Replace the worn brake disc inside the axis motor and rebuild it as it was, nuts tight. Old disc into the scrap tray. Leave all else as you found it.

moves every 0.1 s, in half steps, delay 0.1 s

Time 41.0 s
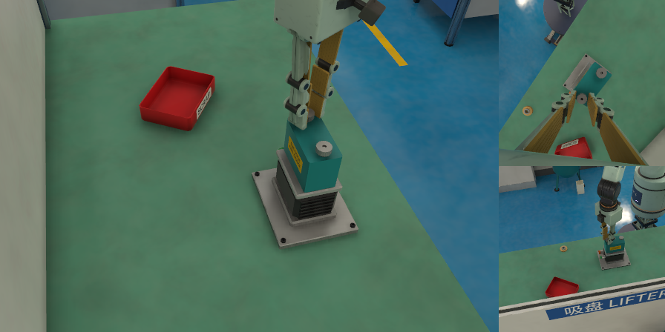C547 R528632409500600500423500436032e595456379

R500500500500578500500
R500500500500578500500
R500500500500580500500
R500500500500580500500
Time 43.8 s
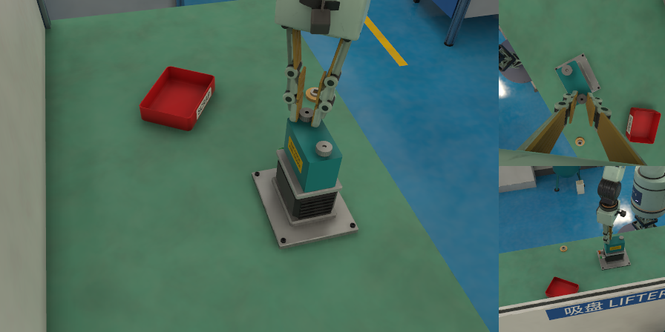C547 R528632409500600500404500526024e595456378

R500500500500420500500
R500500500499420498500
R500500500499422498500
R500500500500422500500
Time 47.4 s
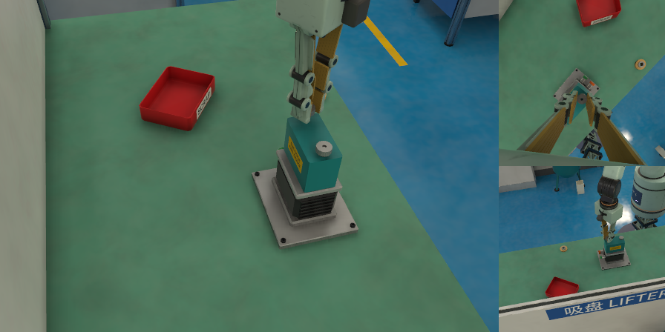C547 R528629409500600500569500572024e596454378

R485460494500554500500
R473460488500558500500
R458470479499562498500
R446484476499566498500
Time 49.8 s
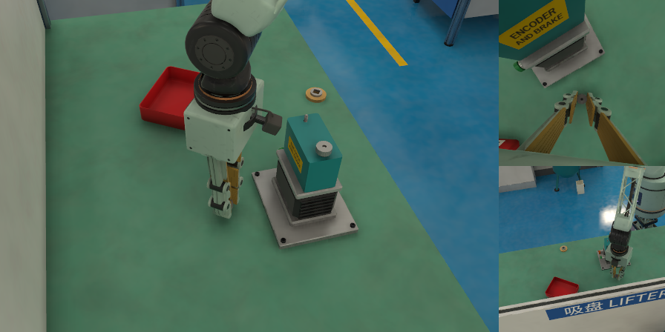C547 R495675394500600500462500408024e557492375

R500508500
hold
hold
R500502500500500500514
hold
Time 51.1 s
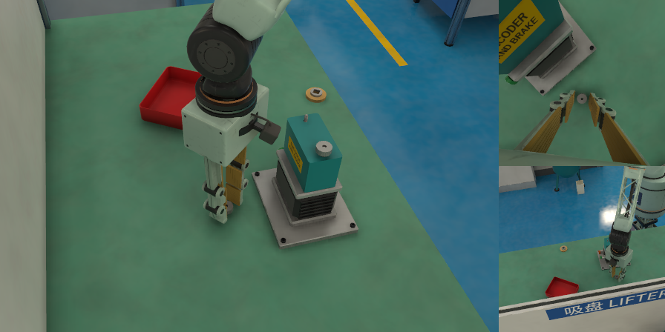C547 R495675394500600500441500420038e557492376

R500486500500566500500
R500486500500566500500
R502468499500566500500
R503438500500566500500
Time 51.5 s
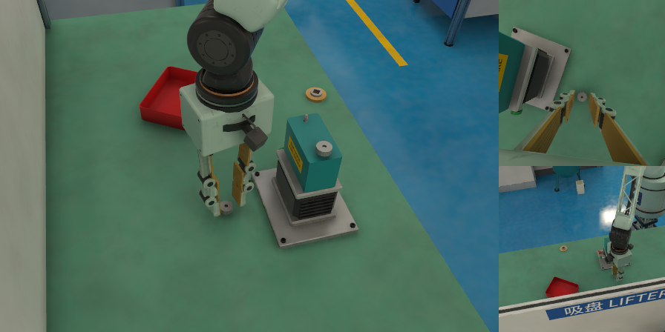C547 R495672394500600500409500458038e558490375

R507410499500566500500
R509404498499566498500
R514406499499566498500
R520406500499566498500
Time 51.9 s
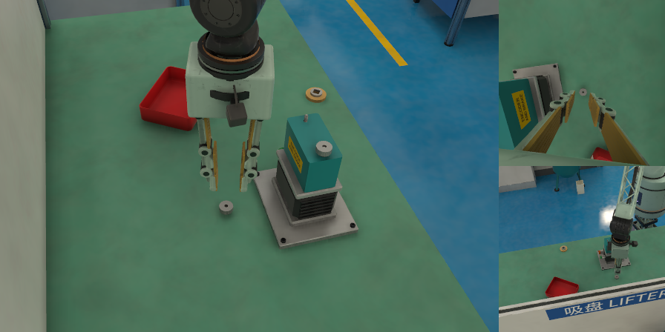C547 R496656394499600501400499507038e567478373

R528408496499566498500
R535412496499568498500
R545416496499568498500
R554422494498566497500
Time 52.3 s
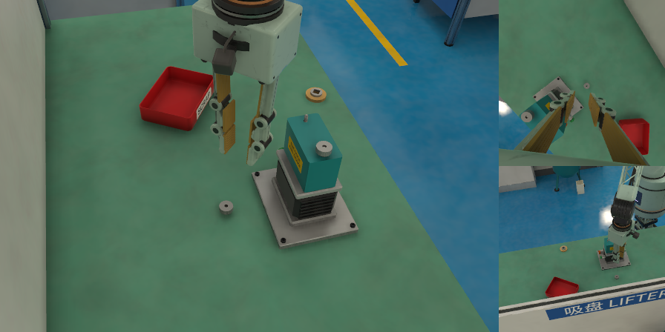C547 R502636394499600501417499555038e580465369

R564434491498566497500
R574446491499568496500
R584466491499568496500
R587492491498566497500
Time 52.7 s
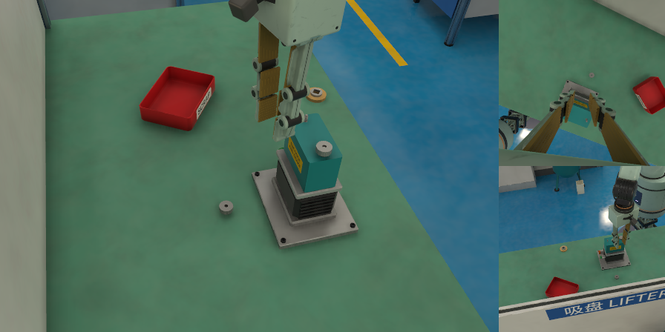C547 R515621392499600500455499589038e595452366

R578516493498562497500
R556536494499556496500
R530546497499544496500
R512546499500526497500
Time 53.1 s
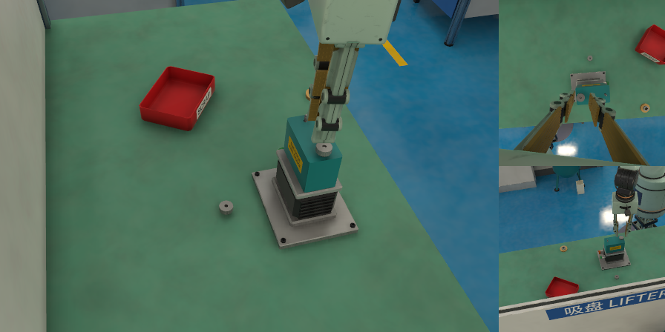C547 R532623390498600500500500600038e603447366

R504540499500510497500
R500536497
R500526500
R500510500500500500500
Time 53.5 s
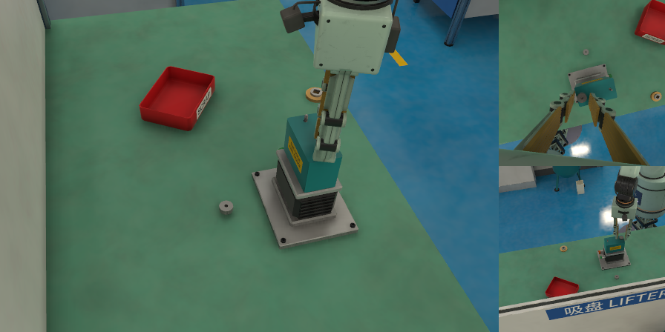C547 R533632390500600500513500599038e597451368

hold
hold
hold
R500500500500500500462
hold
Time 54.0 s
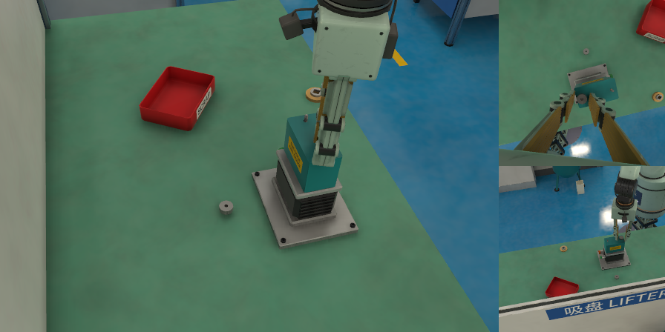C547 R533633390500600500513500599038e596452368

hold
hold
hold
hold
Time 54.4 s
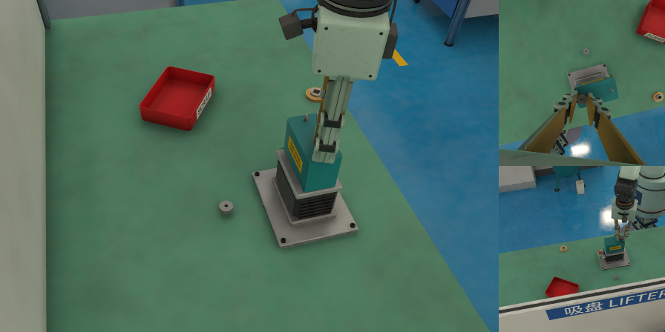C547 R533633390500600500513500599024e596452368

R500500500500482500500
R500500500500448500500
R500500500500424500500
R500500500500418500500
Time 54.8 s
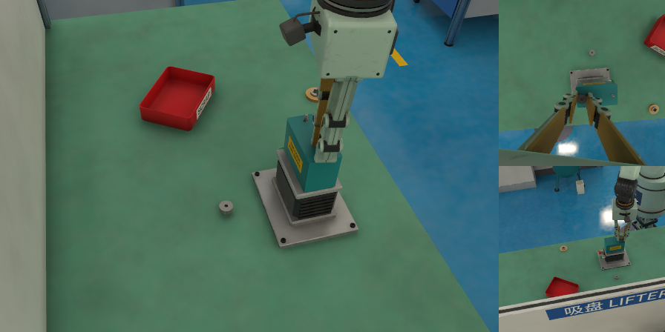C547 R533633390500600500488500599024e596452368

R500500500500416500500
R500500500500416500500
R500500500500418500500
R498500501500420500500
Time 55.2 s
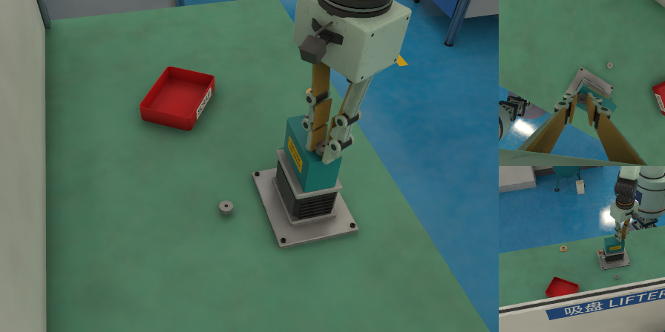C547 R533633390500600500432500573023e596452368

R498500501500418500500
R498500501500418500500
R500500500500418500500
R498500501500418500500
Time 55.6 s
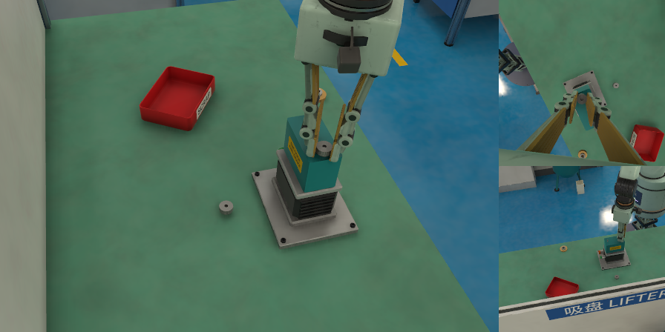C547 R533633390500600500402500520023e596452368

R498500501500420500500
R498500501500420500500
R498500501500418500500
R498500501500418500500
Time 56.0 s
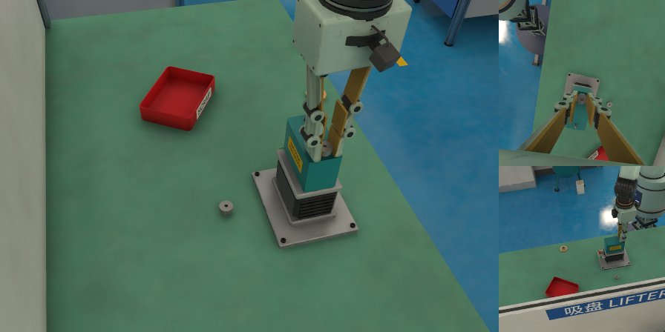C547 R533633390500600500408500460023e596452368

R498500501500418500500
R498500501500418500500
R498500501500418500500
R498500501500420500500
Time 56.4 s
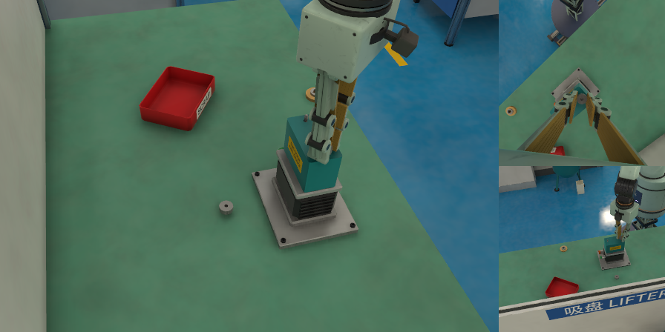C547 R533633390500600500449500414023e596452368

R498500501500420500500
R498500501500418500500
R498500501500418500500
R498500501500418500500
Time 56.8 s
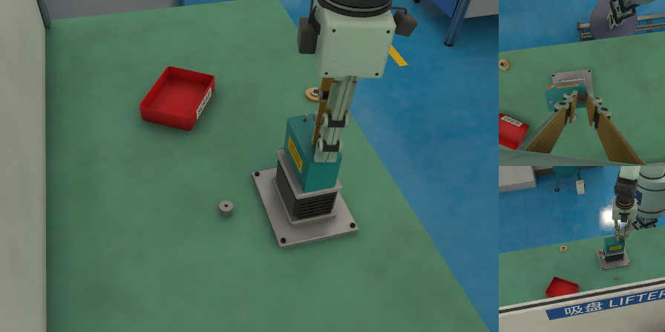C547 R533633390500600500509500400023e596452368

R498500501500418500500
R498500501500418500500
R498500501500420500500
R498500501500420500500
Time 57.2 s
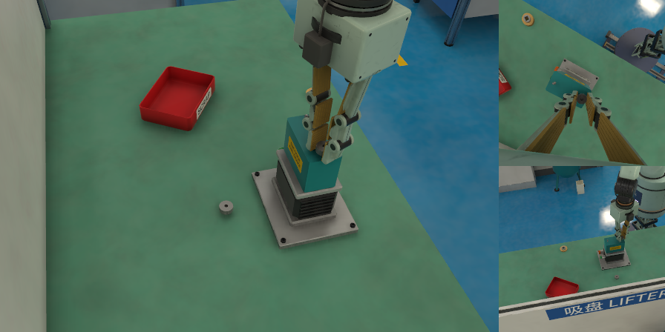C547 R533633390500600500565500424023e596452368

R498500501500418500500
R498500501500418500500
R500500500500418500500
R500500500500418500500
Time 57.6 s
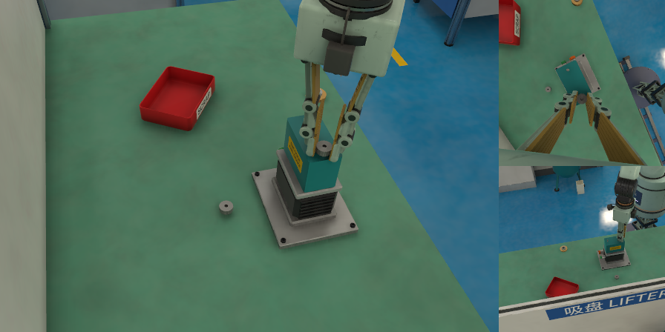C547 R533633390500600500597500476023e597451368

R500500500500418500500
R498500501500418500500
R498500501500420500500
R500500500500418500500
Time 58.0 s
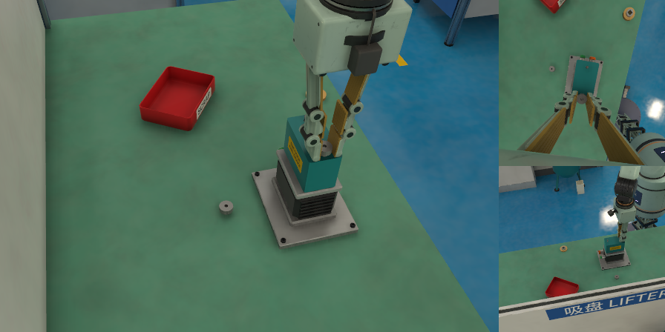C547 R533633390500600500593500537023e597451368

R500500500500418500500
R500500500500420500510
R500500500500444500508
R500500500500476500500
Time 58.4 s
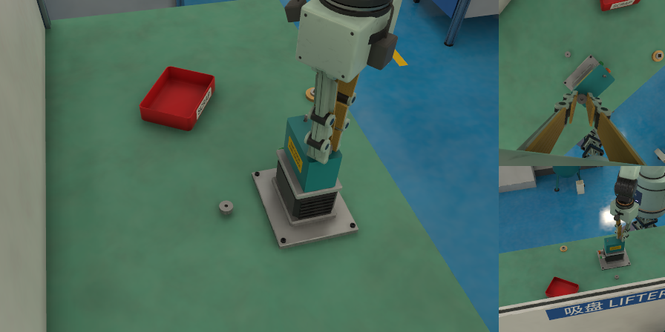C547 R533633390500600500556500583026e597451368

hold
R500500500500502500500
R500500500500526500500
R500500500500558500500
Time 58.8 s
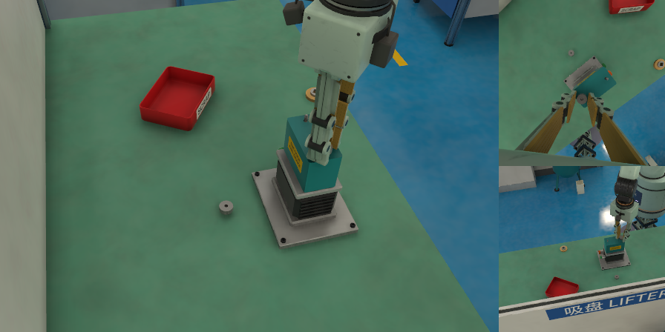C547 R533633390500600500554500584032e597451368

R500500500500576500500
R500500500500580500500
R500500500500580500500
R500500500500580500500
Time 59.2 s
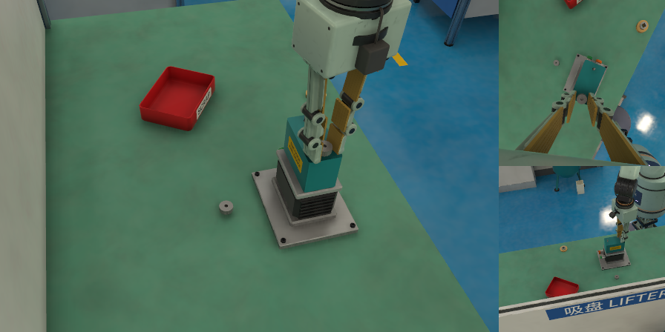C547 R533633390500600500591500542032e597451368

R500500500500580500500
R500500500500580500500
R500500500500580500500
R500500500500580500500
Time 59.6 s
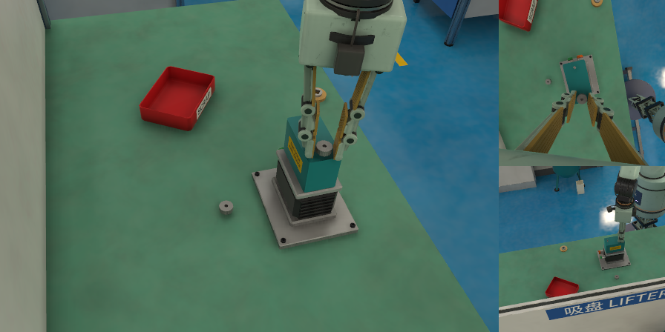C547 R533633390500600500598500483032e597451368

R500500500500580500500
R499500498500580500500
R499500498500580500500
R500500500500582500500
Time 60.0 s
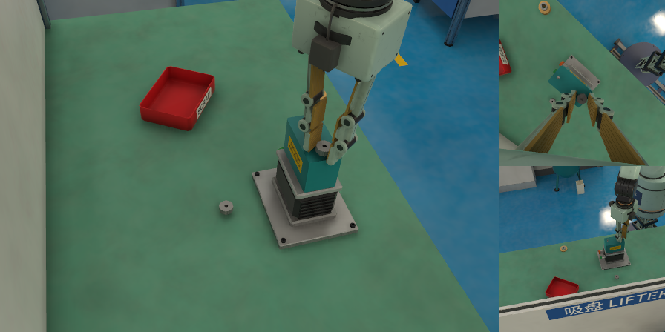C547 R533633390500600500571500429032e597451368

R501500502500582500500
R500500500500580500500
R500500500500580500500
R500500500500580500500
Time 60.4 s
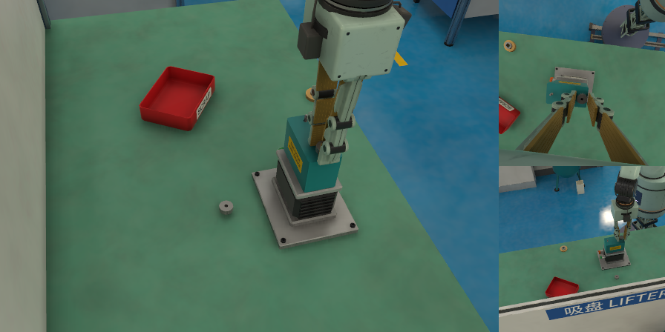C547 R533633390500600500517500401032e597451368

R500500500500580500500
R500500500500580500500
R500500500500580500500
R500500500500580500500
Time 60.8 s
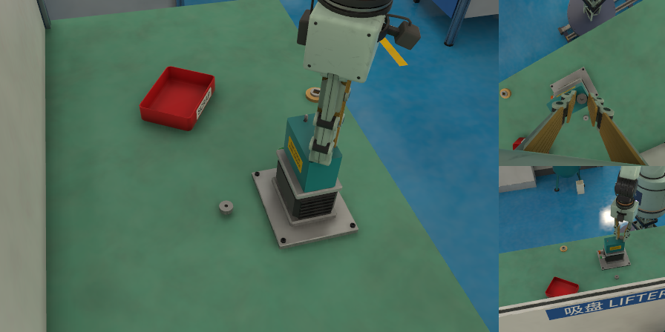C547 R533633390500600500457500410032e597451368

R500500500500580500500
R500500500500580500500
R500500500500580500500
R500500500500580500500
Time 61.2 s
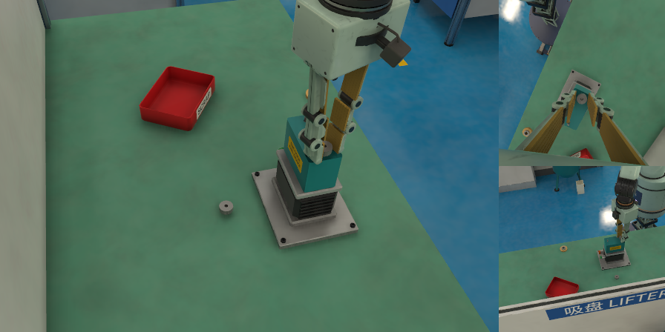C547 R533633390500600500413500450032e596451368

R500500500500580500500
R500500500500580500500
R500500500500580500500
R500500500500580500500
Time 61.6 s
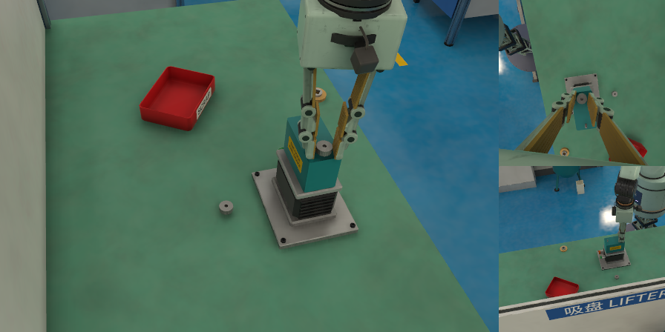C547 R533633390501600500400501509032e596452368

R500500500500580500500
R500500500500580500500
R500500500501580502500
R500500500501576502500
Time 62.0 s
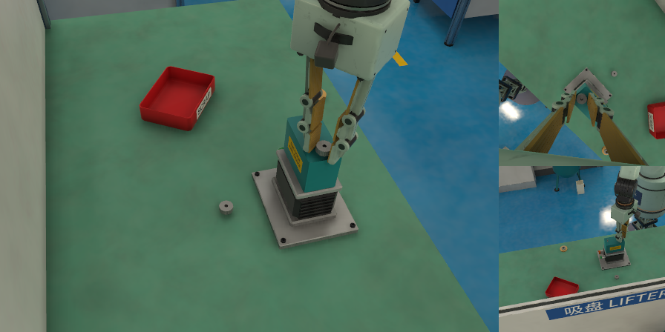C547 R533633390500600500424500565032e596452368

R500500500500550500500
hold
hold
hold
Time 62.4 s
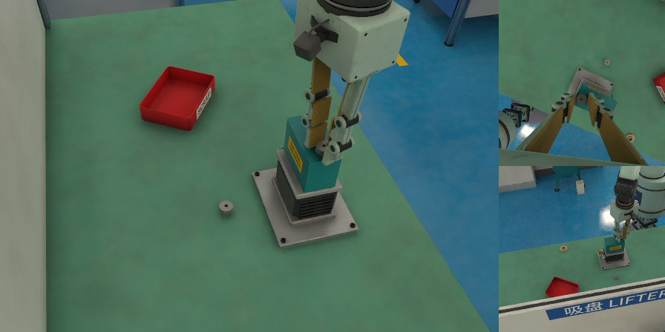C547 R533633390500600500446500584032e596451368

R500500500500500500488
hold
hold
hold
hold
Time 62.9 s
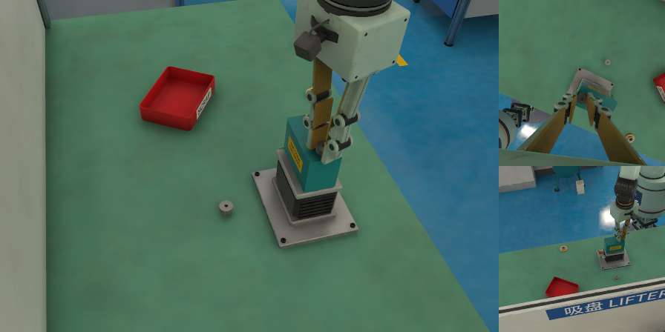C547 R533633390500600500446500584025e596452368

hold
R500500500500484500493
R499500498500452500504
R499500498500428500500
R500500500500420500500
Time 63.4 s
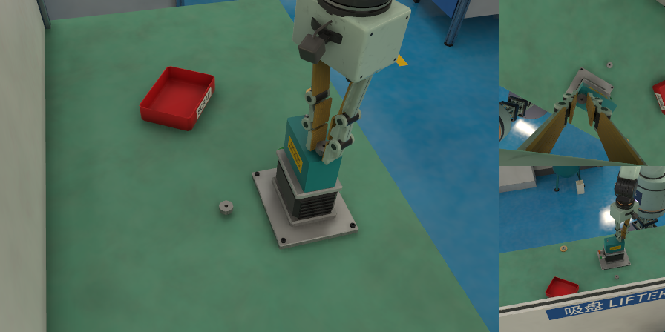C547 R533633390501600500433500574024e596452368

R500500500498420501500
R500500500500420500500
R500500500500420500500
R499500498500420500500
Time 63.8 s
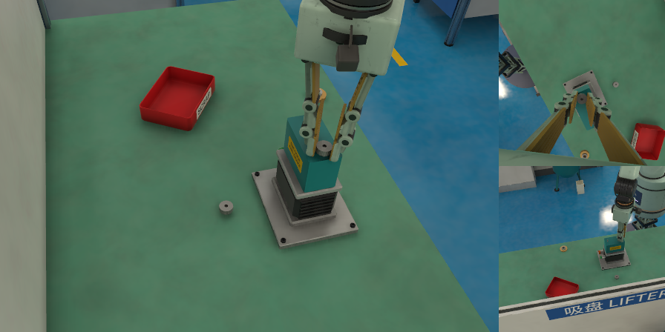C547 R533633390500600500403500523024e597451368

R500500500500420500500
R499500498500420500500
R500500500500418500500
R500500500500420500500
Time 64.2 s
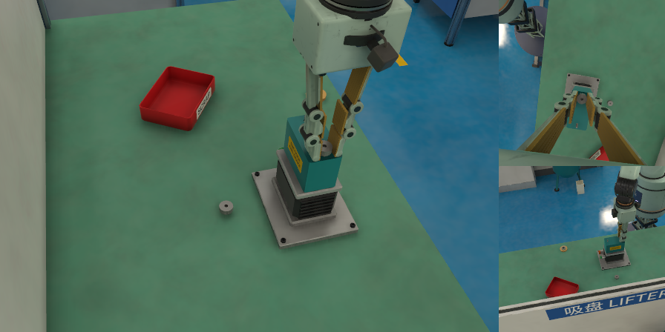C547 R533633390500600500407500463024e597451368

R500500500500420500500
R499500498500420500500
R499500498500420500500
R500500500500420500500
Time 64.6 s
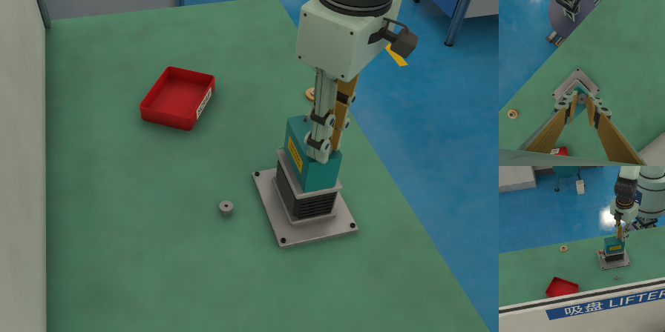C547 R533633390500600500445500416024e597451368

R500500500500420500500
R500500500500420500500
R500500500500420500500
R500500500500418500500
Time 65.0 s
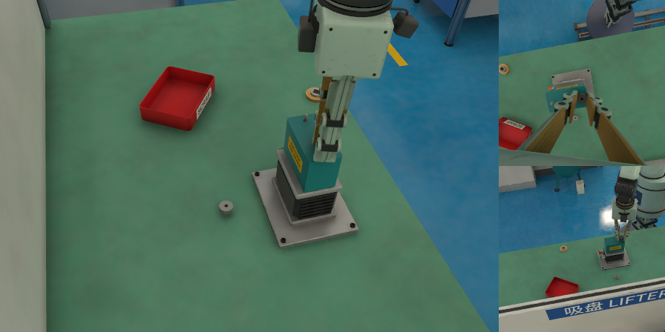C547 R533633390500600500503500400024e597451368

R499500498500418500500
R500500500500420500500
R500500500500420500500
R500500500500420500500
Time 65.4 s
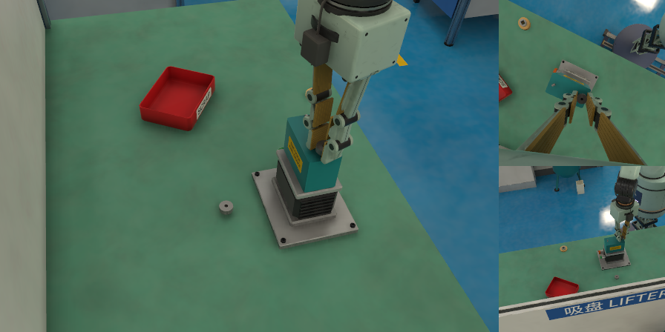C547 R533633390500600500560500420024e597451368

R500500500500420500500
R500500500500420500500
R500500500500420500500
R500500500500420500500
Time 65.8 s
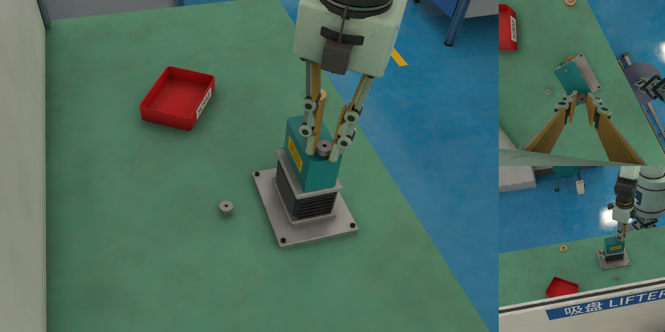C547 R533633390500600500595500469024e597451368

R500500500500420500500
R500500500500420500500
R500500500500420500500
R500500500500420500500
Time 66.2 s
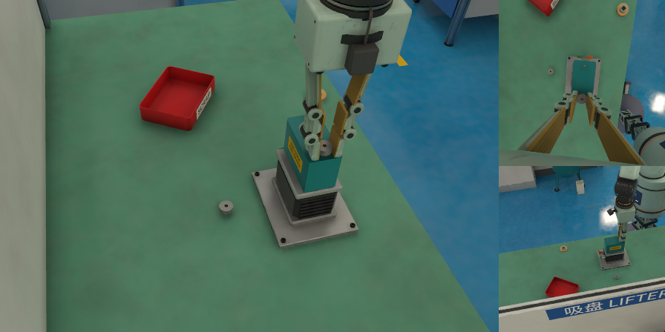C547 R533633390500600500596500529024e597451368

R500500500500420500500
R500500500500420500510
R499500498500440500507
R500500500500474500500
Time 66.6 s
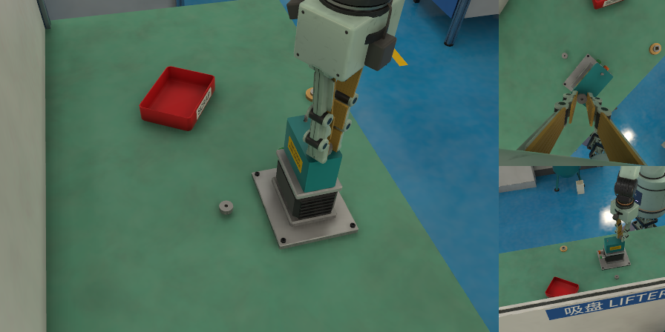C547 R533633390500600500562500578024e597451368

R498500501500494500500
hold
R500500500500522500500
R502500499500556500500
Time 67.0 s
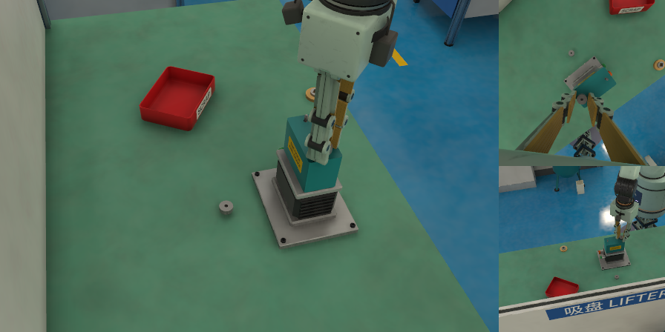C547 R533633390500600500552500586031e597451368

R500500500500576500500
R500500500500580500500
R500500500500580500500
R500500500500580500500
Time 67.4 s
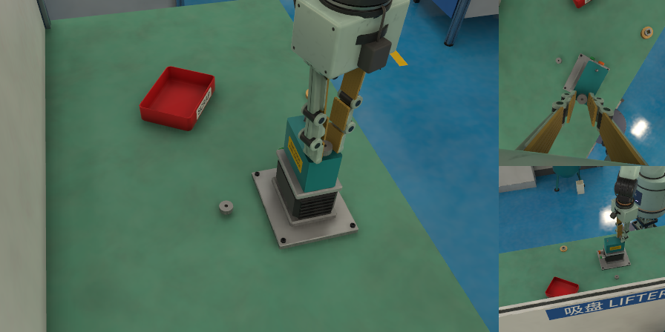C547 R533633390500600500586500550031e597451368

R500500500500580500500
R500500500500582500500
R500500500500580500500
R500500500500580500500
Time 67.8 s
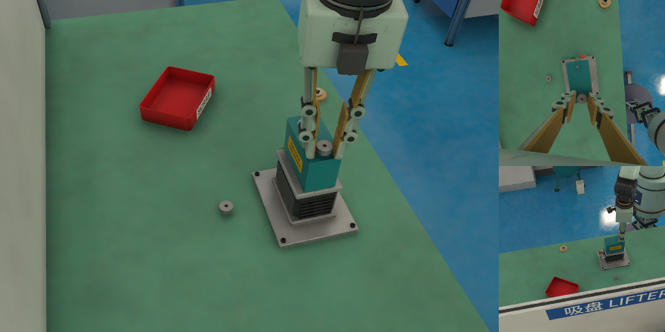C547 R533633390500600500600500491031e597451368

R500500500500580500500
R500500500500580500500
R500500500500580500500
R500500500500580500500
